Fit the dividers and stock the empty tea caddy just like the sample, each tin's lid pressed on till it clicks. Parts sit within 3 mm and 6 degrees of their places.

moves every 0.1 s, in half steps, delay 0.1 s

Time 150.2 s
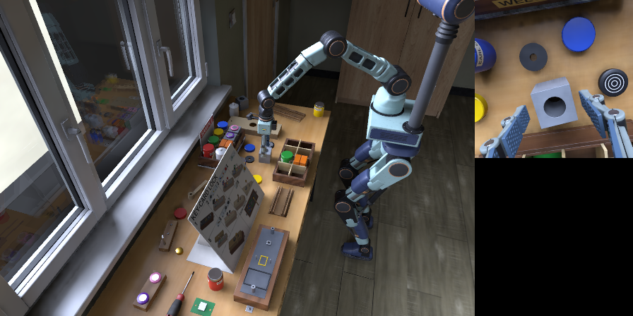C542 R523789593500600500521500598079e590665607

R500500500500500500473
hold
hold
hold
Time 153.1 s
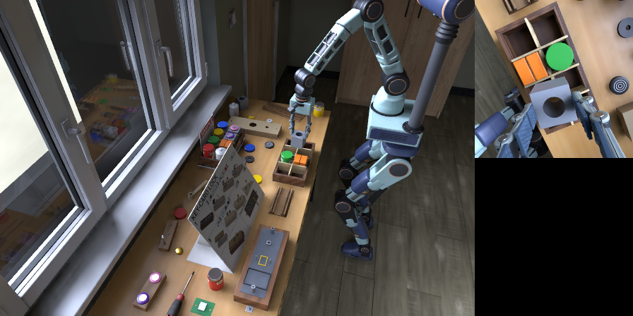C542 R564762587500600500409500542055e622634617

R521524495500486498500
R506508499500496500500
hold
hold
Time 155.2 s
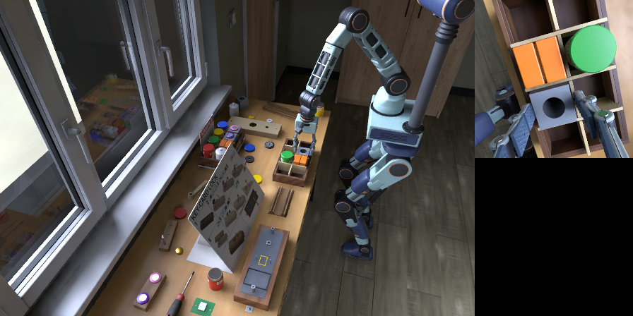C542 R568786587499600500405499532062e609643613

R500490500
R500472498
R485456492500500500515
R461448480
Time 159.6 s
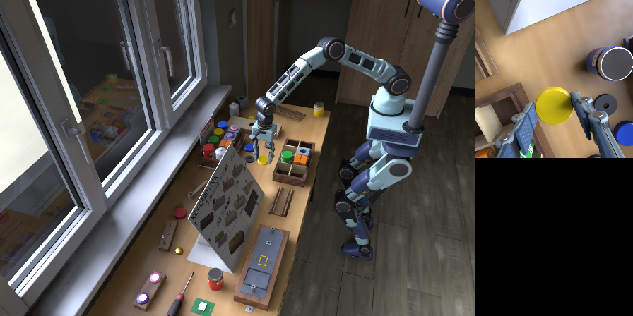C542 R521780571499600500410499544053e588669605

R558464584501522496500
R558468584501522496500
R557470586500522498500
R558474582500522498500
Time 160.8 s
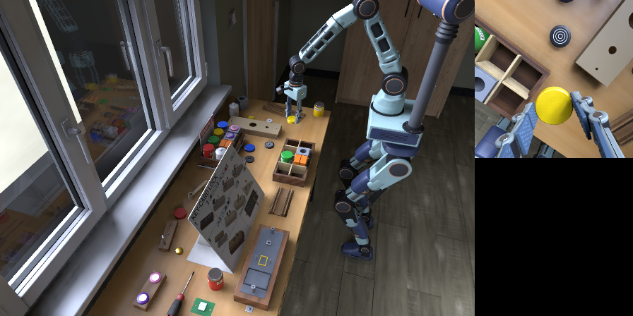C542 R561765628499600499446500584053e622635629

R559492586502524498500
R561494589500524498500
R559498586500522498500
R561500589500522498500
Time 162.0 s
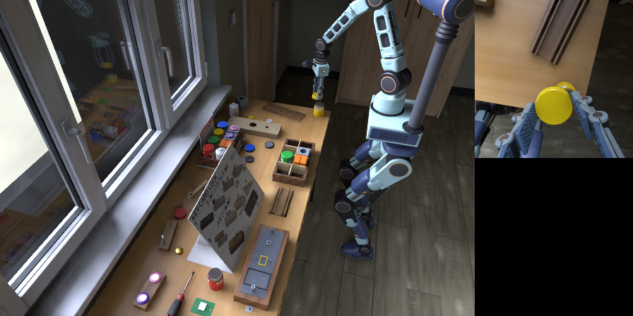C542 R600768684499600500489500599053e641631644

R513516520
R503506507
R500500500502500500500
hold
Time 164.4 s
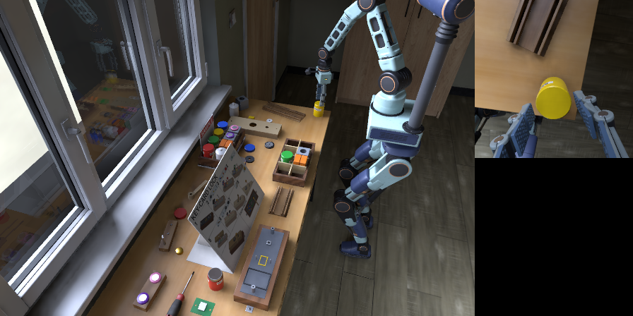C542 R604781688500600500492500600062e636637654

R500500500
hold
hold
hold
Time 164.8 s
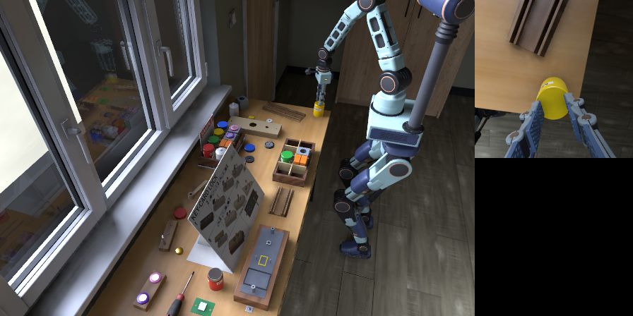C542 R604781688500600500492500600035e636637654

R500502500
R500510500
R500516500
R500518500
R500524500
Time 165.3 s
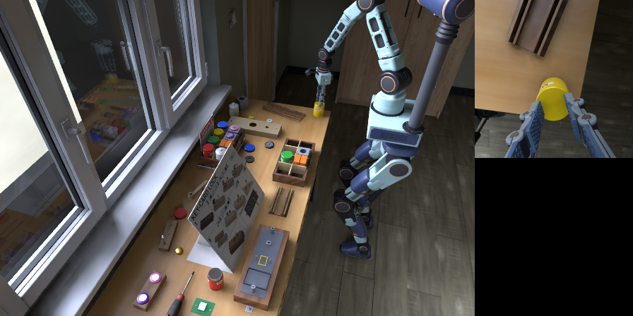C542 R604782688500600500492500600035e636638655

R500530500
R498532500
hold
R498530500
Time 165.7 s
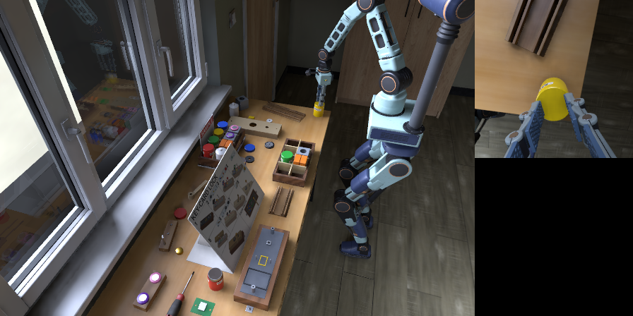C542 R604783688500600500492500600035e635638656

R498514500
R500496500
R500492500500500500497
R500492500500500500538
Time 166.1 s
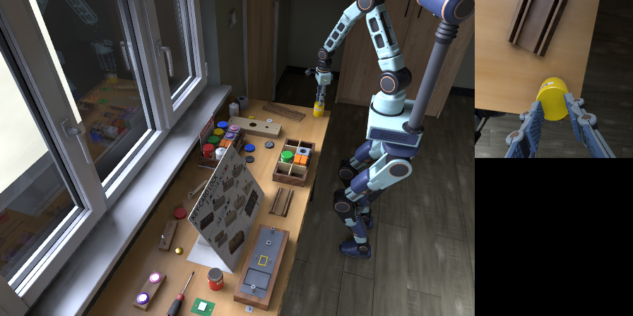C542 R604782688500600500492500600034e636638655

hold
hold
hold
hold
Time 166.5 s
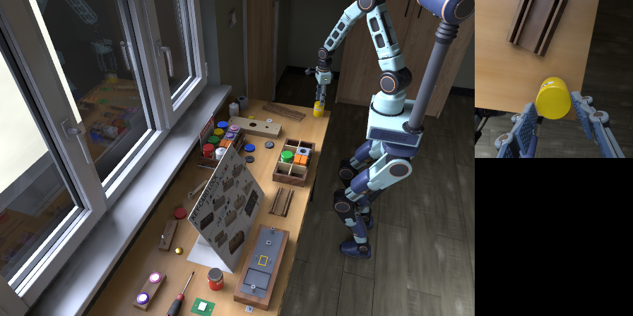C542 R604781688500600500492500600061e636638654

hold
hold
R500510500
R500520500
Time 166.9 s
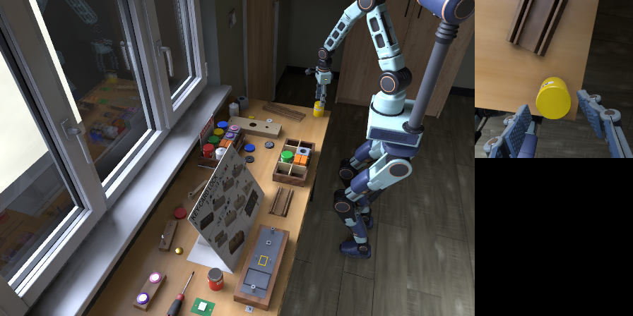C542 R604781688500600500492500600073e636638654

R500518500
R500510500
R500504500
hold
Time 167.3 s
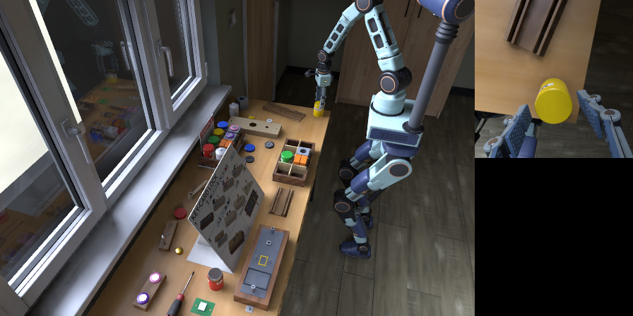C542 R604785688500600500492500600073e634639656

R500500500500500502460
R500500500500500502460
R500500500500500500460
R498500500500500500460
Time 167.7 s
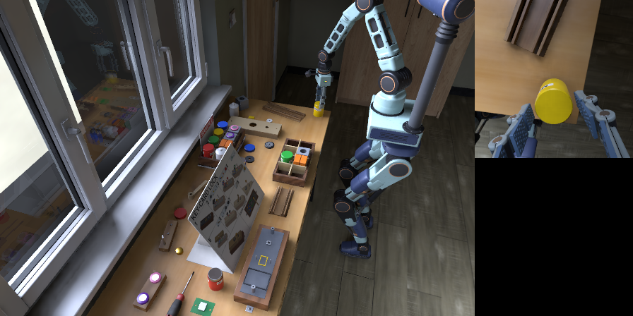C542 R604785688499600500492500600059e635639657

R500500500500500500460
R500500500500500500490
R500500500500500500490
R500494500500500500490
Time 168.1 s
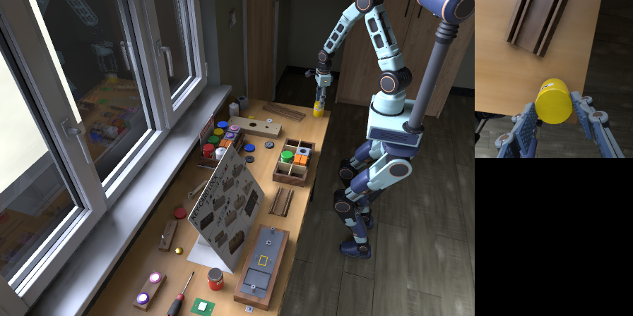C542 R604785688500600500492500600053e635639657

R500486500
R500476500
R500472500
R500480500
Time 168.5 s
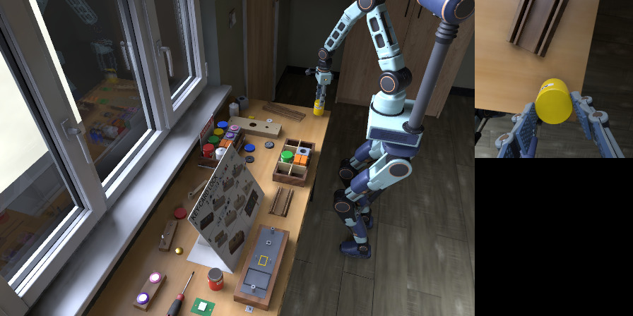C542 R604781688499600500492500600053e636638655

hold
hold
R498478498500504500500
R494456489500508500500
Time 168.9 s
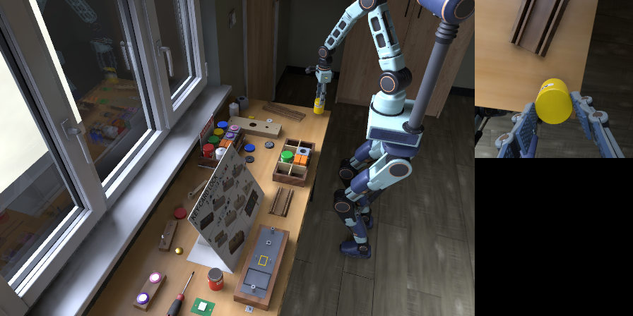C542 R604779688500600500492500600053e638636654

R483442465500514498500
R471438443500522498500
R459444425500526500500
R455456414500528500500
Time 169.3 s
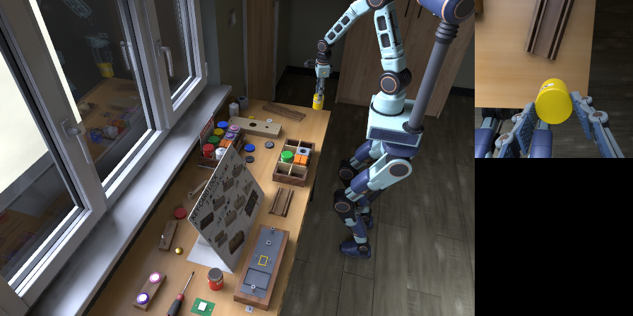C542 R599766679500600501505499600053e641631643

R451468411500532500500
R448474405500536500500
R448480405498536500500
R450484407498536502500
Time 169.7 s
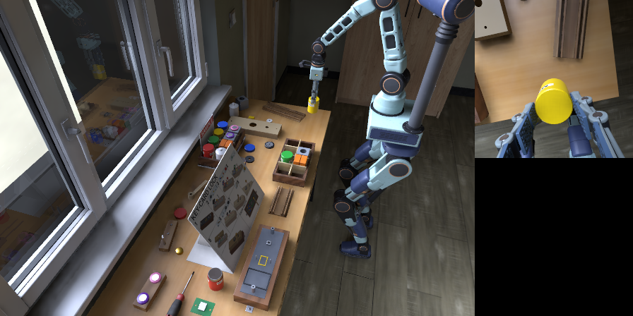C542 R588759658500600501530499595053e643627630

R450488405498538502500
R448488405500538502500
R448490407500538500500
R448494405500538500500
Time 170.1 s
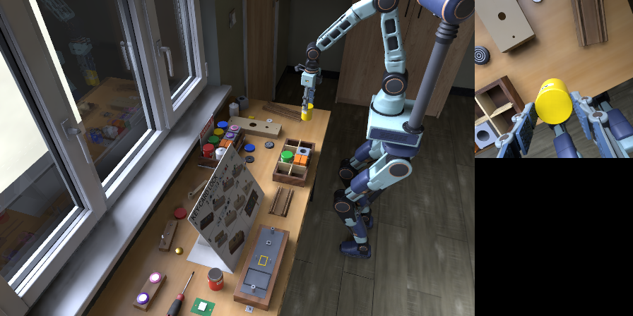C542 R577756638500600501555499583053e640627624

R446496403500538502500
R448496403498536502500
R448498403498534502500e465514480
R448500405500532502500e461516478
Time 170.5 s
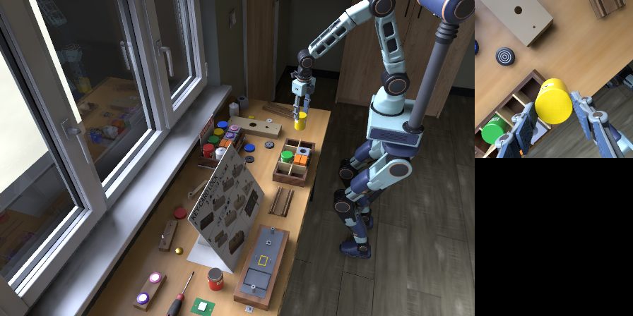C542 R566755616500600501576499565053e633629618

R450504407500528502500
R451510409500524502500
R464520432498518500500
R477524456498512502500
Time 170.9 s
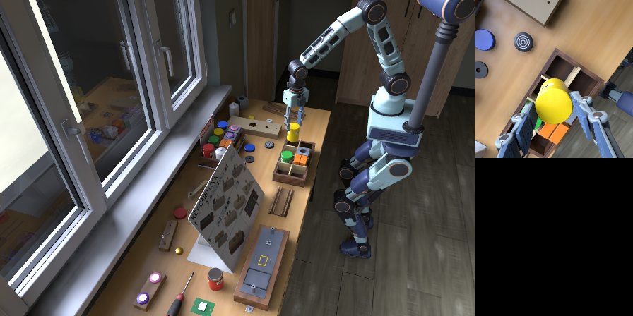C542 R555757596501600501587499549053e623633612

R487518478
R497506493500502502500
R500498500
hold
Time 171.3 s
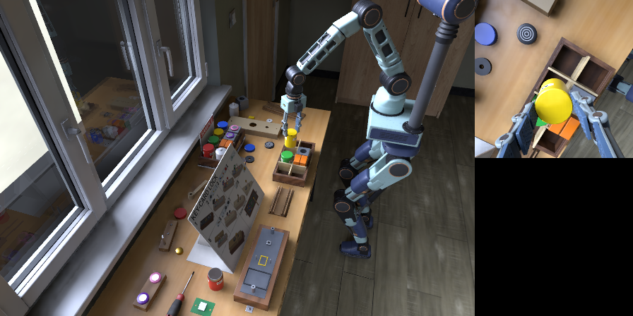C542 R553760592500600500589500545053e619636609

hold
hold
R502520500498500500500
R502540500
R500544502
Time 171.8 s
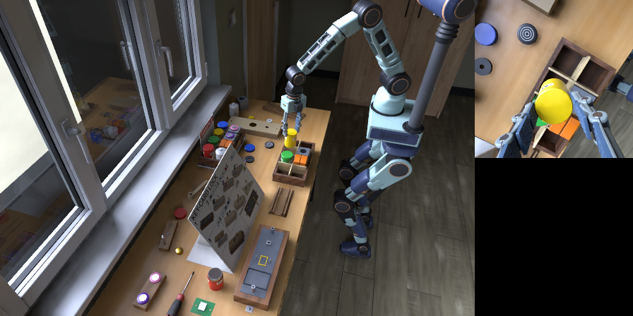C542 R553761592500600500589500545053e618637609

R502534500
R502532500
R500536500
R500540500
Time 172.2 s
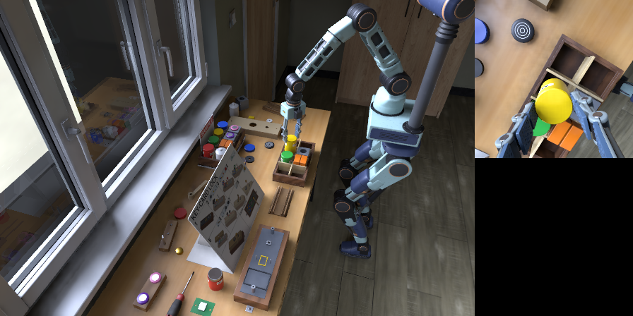C542 R553770592500600500589500545053e614640609

R500542502
R500536502
R500528500
R500520500
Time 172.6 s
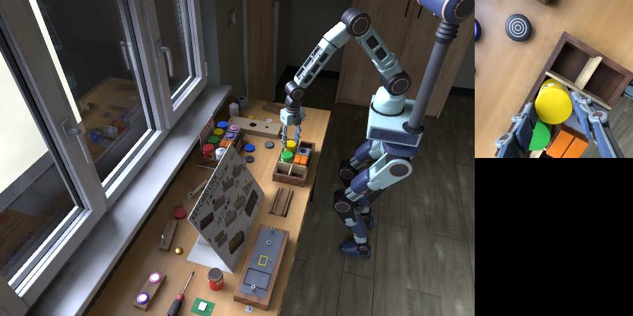C542 R553779592500600500590500545053e609644608

R500512500
R500504500
hold
hold
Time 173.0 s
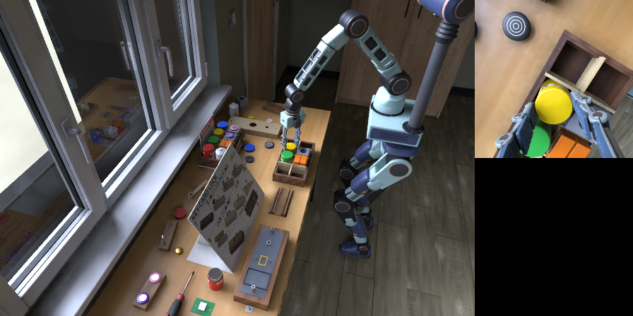C542 R553782592500600500590500545053e607645607

R500504500500500500510
R500504500500500500509
hold
hold
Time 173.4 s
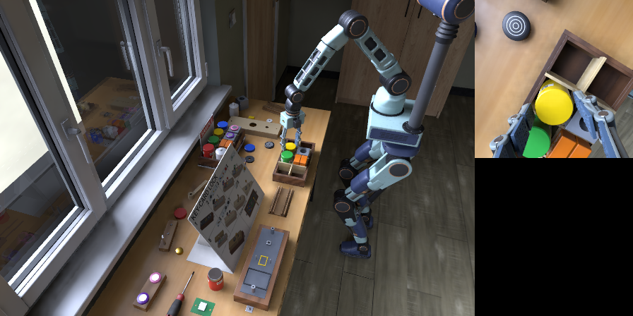C542 R553782592500600500590500545062e607645607

R500488502
R497468504
R488454522502500502516
R475452555504498503500
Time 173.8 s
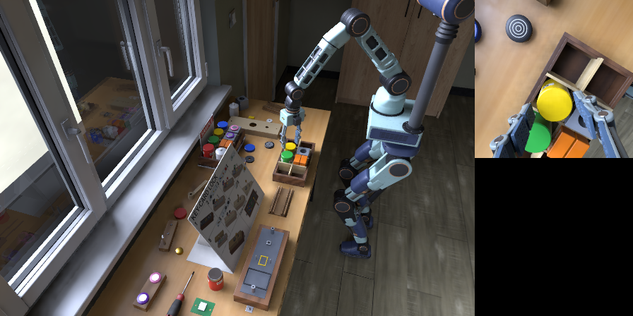C542 R553778593499600500589501545063e609644608

R461460581506498501500
R455472596506498501500
R452484600508498503500
R452490602508498503500
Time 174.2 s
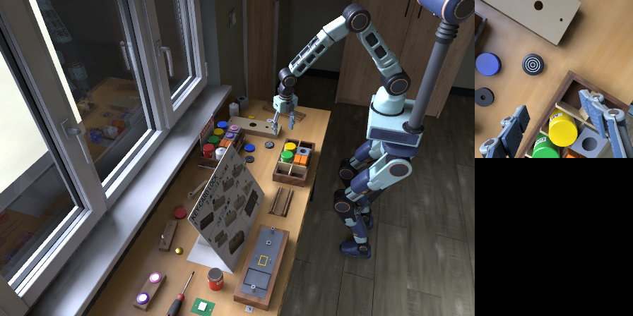C542 R544770611498600504589500546078e611642614

R452492600509498506500
R452494602509498506500
R452498598509498506500
R452500600509498506500e480524537
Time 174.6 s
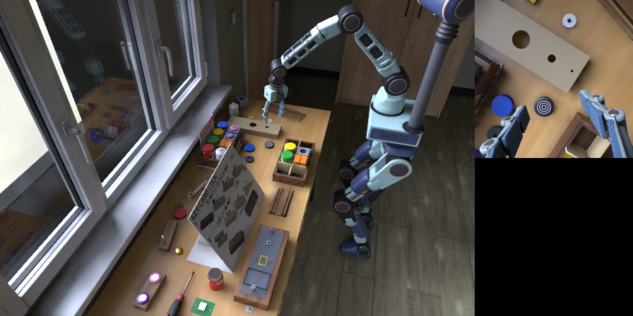C542 R533768634495599510588500547078e607645621

R452500602511496506500
R452500602511496506500
R452502600509498506500
R454502600509498506500
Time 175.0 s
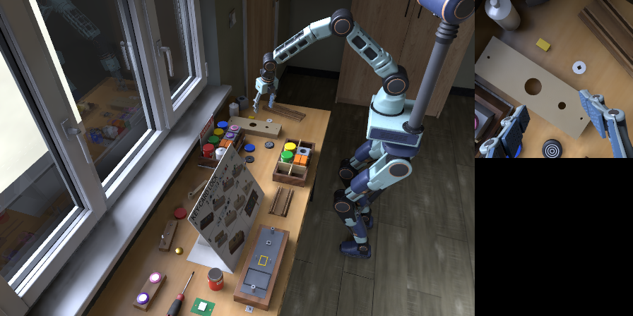C542 R523768656491598517587499550078e602652629

R452502602511496508500
R452504598509496507500
R452508598509498506500
R452510600509498506500
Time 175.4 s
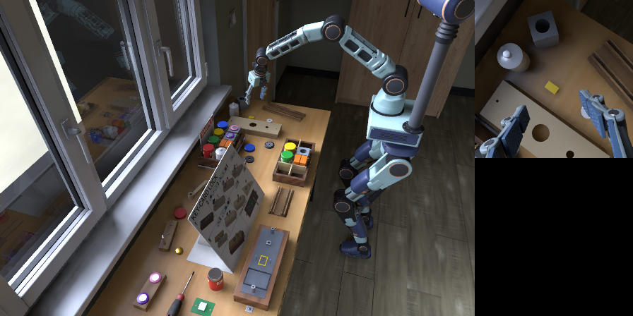C542 R512769678487596523586500551078e596661637

R452512598507498505500
R452514600507498505500
R458520585505498505500
R468526560505500505500
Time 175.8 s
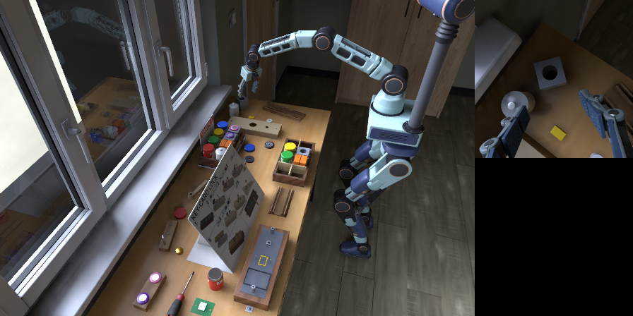C542 R502772700484595527585499553078e590677647

R480522535
R490510515
hold
hold
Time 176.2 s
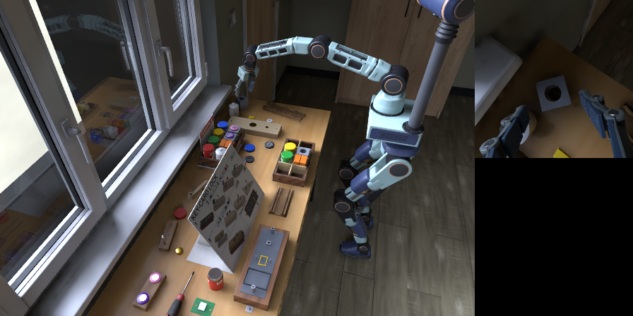C542 R498775707483594529585499553078e588689651

hold
R494530509
R489558519500498502500
R489560519
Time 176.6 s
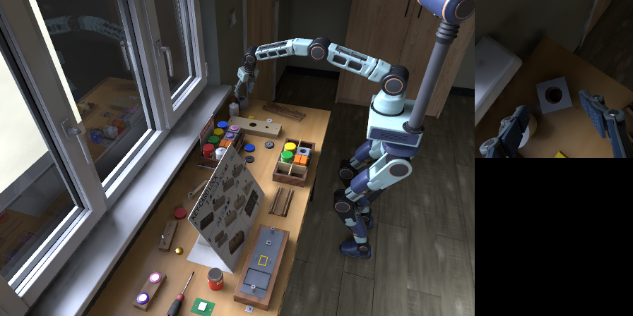C542 R498779708482594529585500553078e587691651

R492536511
R495520505
R497516506
R498510502
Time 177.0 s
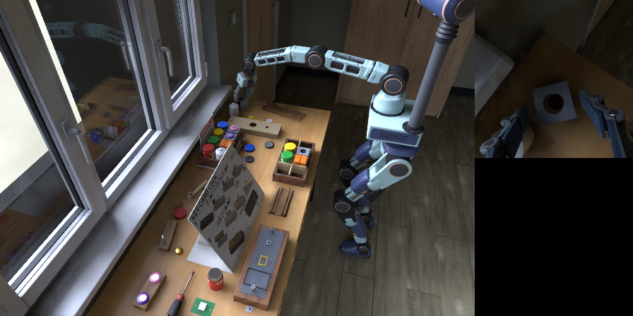C542 R496787711482594529585500553078e586701654

R498502500
hold
R500500500500500500474
hold
hold
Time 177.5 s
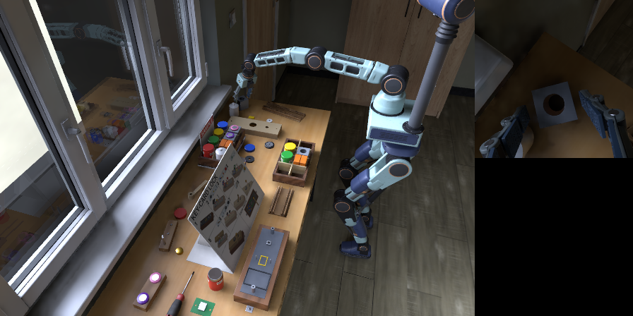C542 R496788711481594529585500553078e586703654

hold
hold
hold
R500498500
R502480498500502500496
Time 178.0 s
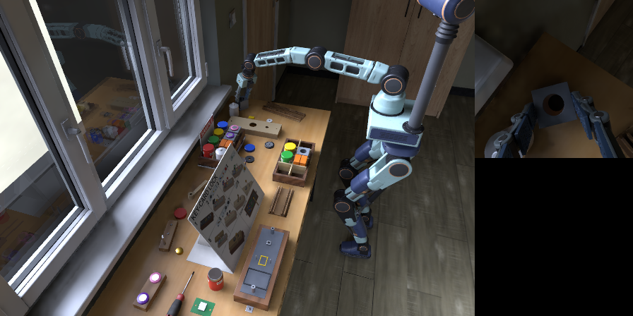C542 R496788711481594529585500553055e586703654

R505460493500504500500
R516440474500506500500
R531434454500510498500
R544438438500514498500
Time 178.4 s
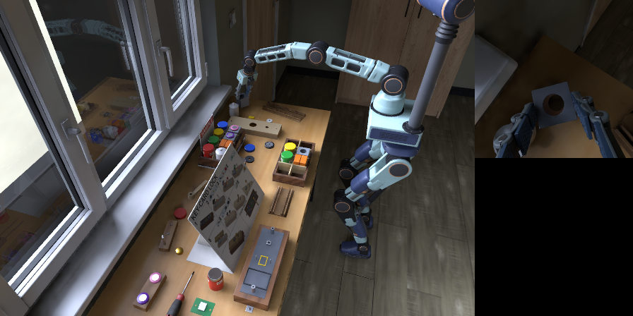C542 R497780708482594529586501551055e587692652

R552450427500516498500
R557462422500516498500
R557468418498518498500e531420446
R560474416498520498500e531430446
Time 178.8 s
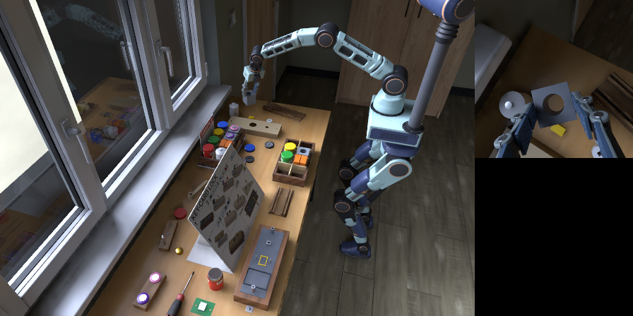C542 R508769693485594532591501541055e592668640

R560476416500520498500
R560480414500520498500
R558482416500522498500
R558484416498522498500
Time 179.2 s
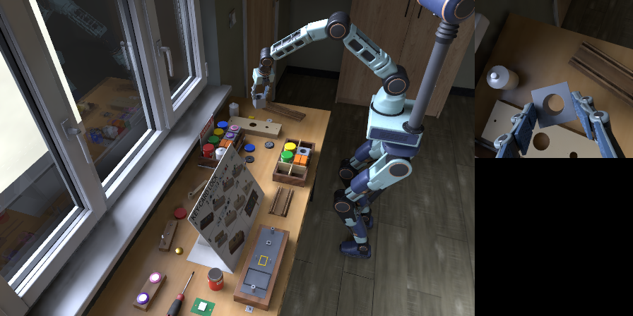C542 R521763674490594534596501527055e600653627

R560486414498522498500
R560488414500522498500
R560488412500524498500
R560490416500522498500
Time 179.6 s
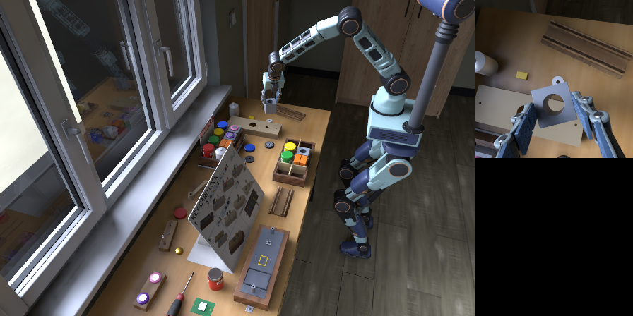C542 R535760655495594534599501511055e607645614

R560492414500522498500
R558492414500522498500
R558494412500520500500
R560496414500520500500
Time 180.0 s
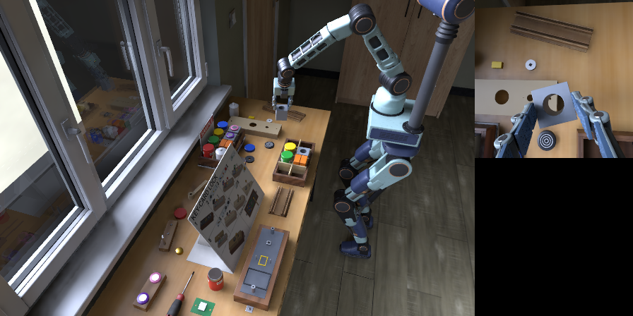C542 R548758637502594535600500494055e615639604

R560498416498520500500
R558502416498518498500
R558508414500516498500
R558518416500514500500e518496478
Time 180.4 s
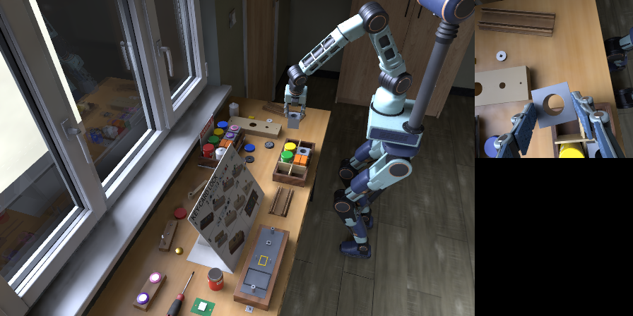C542 R561758618507594534598501479055e623636597

R555528424498514500500
R536536449498510500500
R519540471498506498500
R508526487
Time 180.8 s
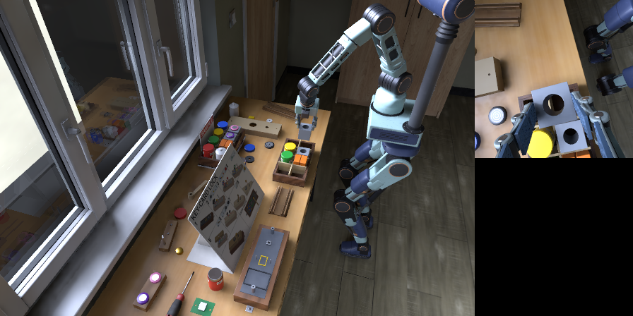C542 R572764602510594533595501470055e625636592

hold
hold
hold
R500514500
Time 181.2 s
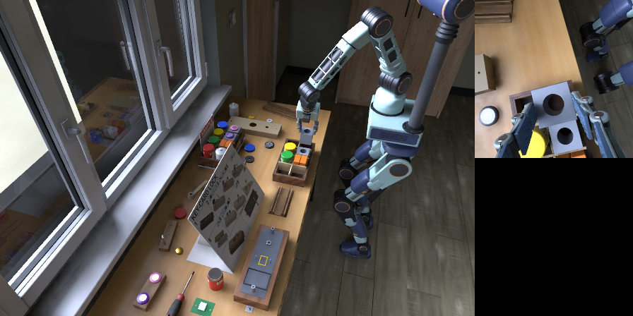C542 R573767600511594532595500469055e623637591

R500530500498500500500
R500542500
R500548502
R500548500
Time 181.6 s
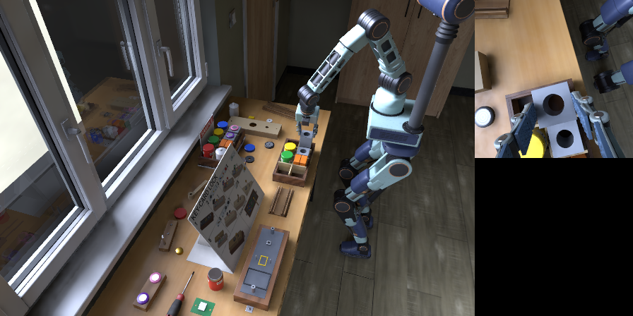C542 R573773600511594532595499468055e620640589

R500544500
R500536500
R500528500
R500520500
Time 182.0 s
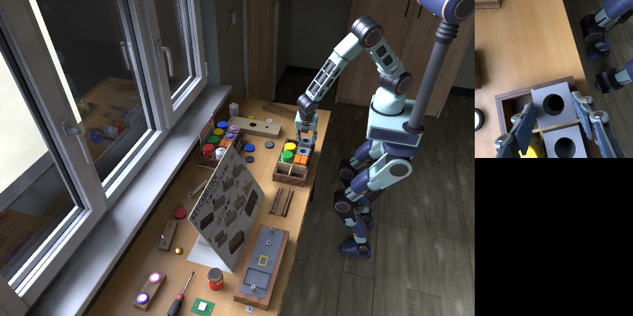C542 R573783601511594532595499468055e614645586

R500512500
hold
hold
R500502498
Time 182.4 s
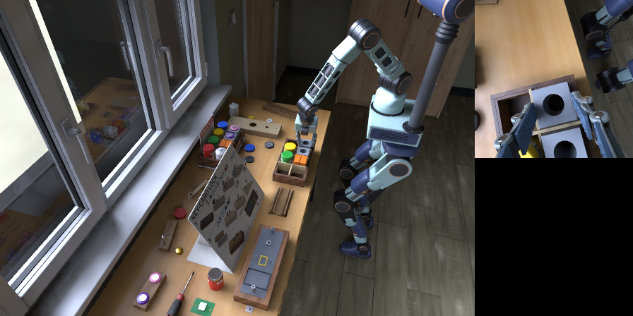C542 R573785601511594532595499468055e613647585

hold
hold
R500504498500500500510
R500504498500500500507
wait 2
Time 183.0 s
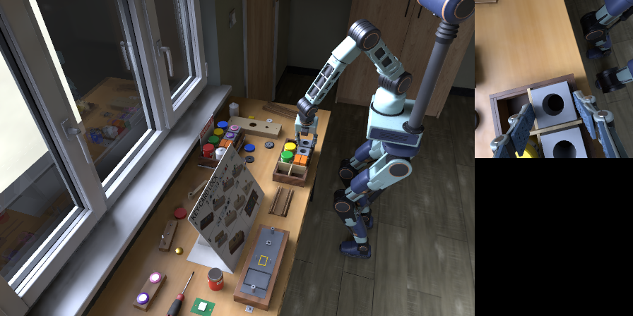C542 R573786600511594532595499468062e613647585

R500496500
R498478500498498500500
R492460501498494500515
R465450505498484502500
